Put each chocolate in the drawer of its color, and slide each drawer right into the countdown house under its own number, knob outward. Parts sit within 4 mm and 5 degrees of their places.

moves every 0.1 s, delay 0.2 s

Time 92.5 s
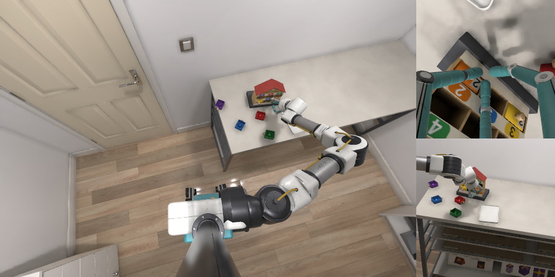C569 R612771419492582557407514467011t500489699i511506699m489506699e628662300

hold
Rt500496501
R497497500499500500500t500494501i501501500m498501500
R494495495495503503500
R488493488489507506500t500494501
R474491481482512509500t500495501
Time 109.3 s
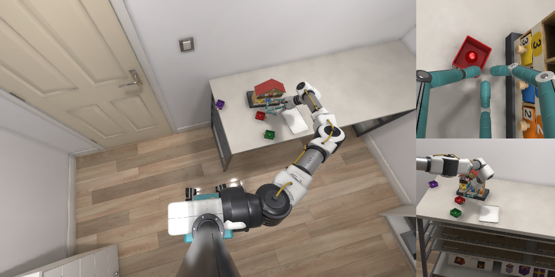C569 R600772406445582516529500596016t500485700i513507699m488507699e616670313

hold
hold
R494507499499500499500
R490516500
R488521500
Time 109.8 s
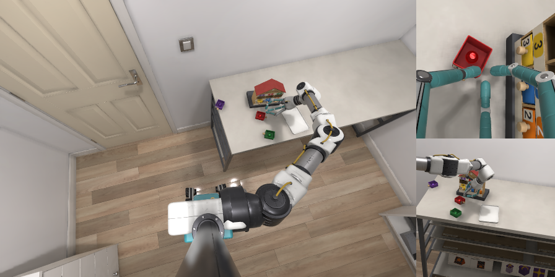C569 R600772406445582516528500596016t500485700i513507699m488507699e616671314

R489520500
R492514499
R493509499e486509511
R496504499
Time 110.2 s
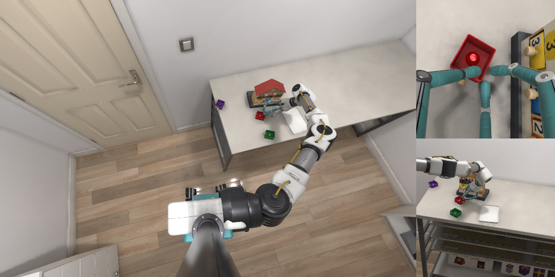C569 R597779407445582515528501596016t500485700i513507699m488507699e612675317

hold
hold
Rt500503500i498499500m502499500
Rt500505500i496498500m504498500
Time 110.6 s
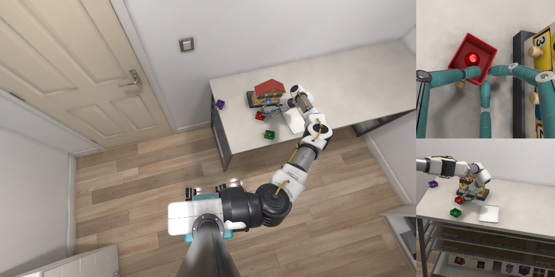C569 R596781407445582516528500596016t500485700i513507699m488507699e610676318

Rt500505500i496498500
Rt500505500i496498500m504498500
Rt500505500i496498500m504498500
Rt500501500i496497500m504497500
Ri500499500m505497500
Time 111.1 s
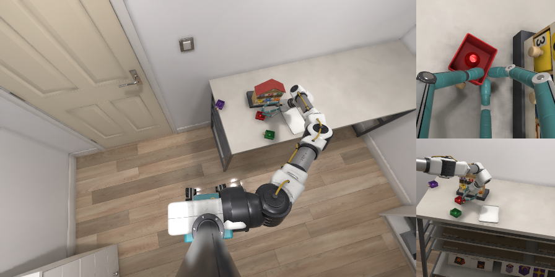C569 R596781407445582516528500596006t500491700i508505700m492505700e610676318

Rm505496499
Rt500509497i493495497m506496497
Rt500515495i484491493m513491493
Rt500520492i478487489m519488489
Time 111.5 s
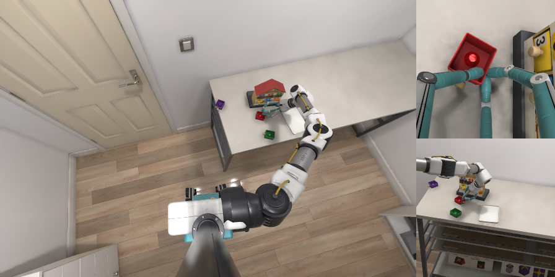C569 R596781407445582516528500596004t500490700i508504700m495504700e610676318

Rt500518493i480487490m520487489
hold
Rm518487490
hold
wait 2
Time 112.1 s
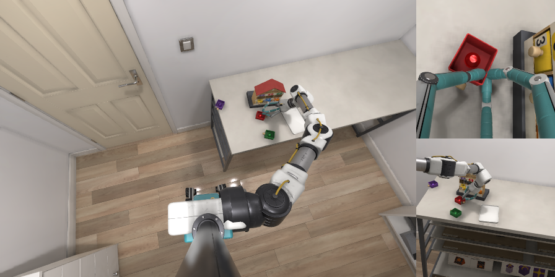C569 R596781407445582516528500596000t500493699i505504699m496504699e610676318

hold
R498497497
hold
hold
R498497498
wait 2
R499490497500504500500
R499484497500508500500
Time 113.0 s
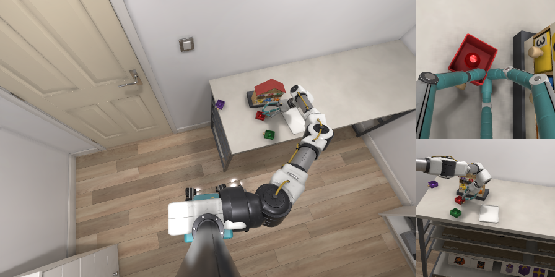C569 R596781407445582516528500596000t500493699i505504699m496504699e610676318

R501479496500511500500
R501479495501511500500
R502481495501512500500
R502482495501512501500m517487491
